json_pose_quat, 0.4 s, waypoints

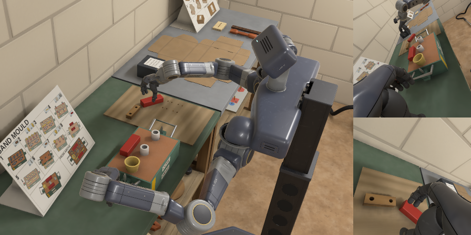R 594 -167 973, 5 -3 -100, 89 -46 6, 50, tips 15 14 125, 24 79 126, 7 80 125, -10 40 66, -21 39 59. L 391 479 1062, 6 -17 -98, -35 92 -17, 62, tips 15 -8 125, 21 -85 126, 4 -85 126, -13 -86 122, -28 -87 109. Base. Camera -123 1276 2109, 29 -73 -61, -91 -42 7
{"right": {"position": [0.594, -0.167, 0.973], "rotation": [0.027, 0.854, 0.519, 0.016], "gripper": 0.050, "thumb": [0.015, 0.014, 0.125], "index": [0.024, 0.079, 0.126], "middle": [0.007, 0.080, 0.125], "ring": [-0.010, 0.040, 0.066], "little": [-0.021, 0.039, 0.059]}, "left": {"position": [0.391, 0.479, 1.062], "rotation": [0.012, -0.179, 0.980, -0.087], "gripper": 0.062, "thumb": [0.015, -0.008, 0.125], "index": [0.021, -0.085, 0.126], "middle": [0.004, -0.085, 0.126], "ring": [-0.013, -0.086, 0.122], "little": [-0.028, -0.087, 0.109]}, "base": [0.000, 0.000, 0.000]}

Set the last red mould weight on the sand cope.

{"right": {"position": [0.615, -0.248, 0.935], "rotation": [0.040, 0.883, 0.466, 0.018], "ring": [-0.010, 0.040, 0.065]}, "left": {"ring": [-0.013, -0.085, 0.122]}}
